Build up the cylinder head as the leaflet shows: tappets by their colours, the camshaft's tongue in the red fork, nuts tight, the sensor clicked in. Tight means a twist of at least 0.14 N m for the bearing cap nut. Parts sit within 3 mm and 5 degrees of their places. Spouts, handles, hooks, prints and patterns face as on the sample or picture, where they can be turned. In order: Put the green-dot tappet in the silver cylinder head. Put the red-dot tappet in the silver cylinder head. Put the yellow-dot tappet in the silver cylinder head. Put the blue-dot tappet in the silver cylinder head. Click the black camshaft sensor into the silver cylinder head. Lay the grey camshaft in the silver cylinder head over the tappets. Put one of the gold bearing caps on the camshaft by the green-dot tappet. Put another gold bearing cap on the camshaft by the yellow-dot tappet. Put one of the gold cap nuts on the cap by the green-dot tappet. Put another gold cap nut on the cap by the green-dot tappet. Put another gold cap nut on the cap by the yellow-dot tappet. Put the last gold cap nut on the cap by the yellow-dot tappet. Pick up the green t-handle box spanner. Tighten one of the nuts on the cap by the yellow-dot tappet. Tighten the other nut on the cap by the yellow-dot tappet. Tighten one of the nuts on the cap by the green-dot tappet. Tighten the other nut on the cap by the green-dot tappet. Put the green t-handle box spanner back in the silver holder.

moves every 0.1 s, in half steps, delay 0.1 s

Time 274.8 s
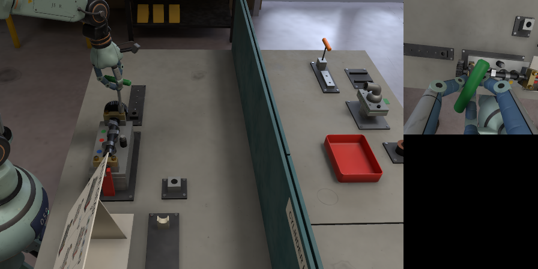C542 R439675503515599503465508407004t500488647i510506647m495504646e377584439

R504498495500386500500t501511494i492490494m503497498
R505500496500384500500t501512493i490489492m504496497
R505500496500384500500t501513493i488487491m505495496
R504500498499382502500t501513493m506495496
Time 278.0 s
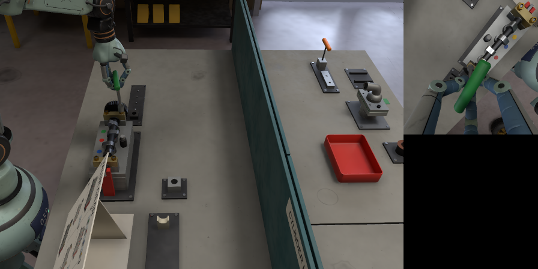C542 R439675503511599489402508480004t500489647i510506647m495504646e382585446

R502506501500548500500t501513493i489486491m504497498
R503504502500592500500
R505504504500612500500
R506504502499616502500
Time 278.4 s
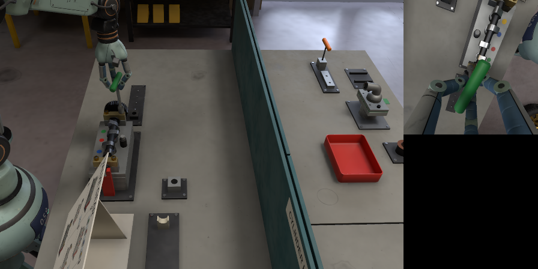C542 R439676503505599486404508526004t500489646i510506647m495505646e384586448

R506502499499616502500
R506502499500618500500
R504502498500618500500
R504500495500618500500
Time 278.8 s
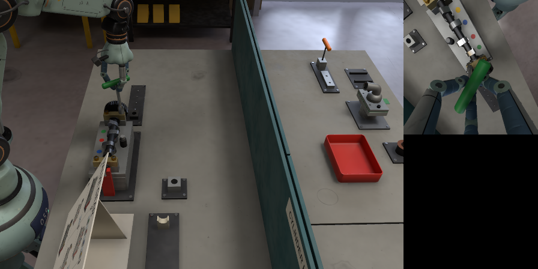C542 R440677503492599487458508591004t500489646i510506647m495505646e389588452

R504500495500616500500
R504500495500616500500
R501500496498618499500
R501500496498618499500
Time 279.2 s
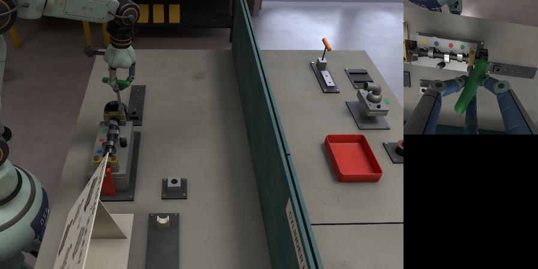C542 R441677503485599498544508589004t500489646i510506647m495505646e390588450

R499498494500616500500
R498498493500616500500
R496498495500616500500
R496500495501618498500
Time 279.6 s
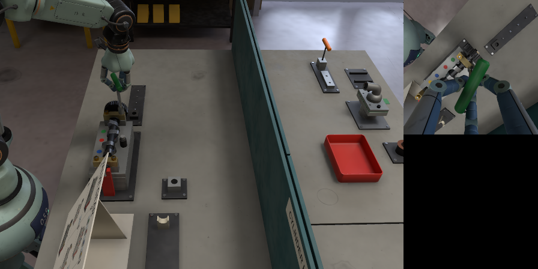C542 R441677502489599510597508523004t500489647i510506647m495505646e385586445

R495498496501616498500
R496498499500618500500
R494498501500618500500
R494498501500616500500
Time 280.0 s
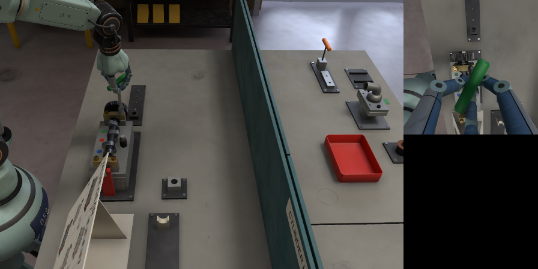C542 R440677502501599515579508440004t500489647i510506647m495505646e379584440

R494498501500616500500
R495498504500618500500
R495500504500616500500
R496498505500612500500
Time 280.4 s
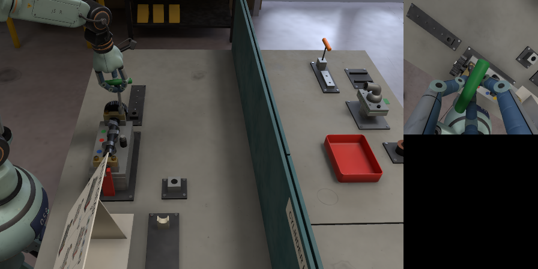C542 R439677502512599508504508400004t500489647i510506647m495505646e376583438

R498490503500568500500
R500482500500518500500
R502484497500456500500
R502494497500406500500
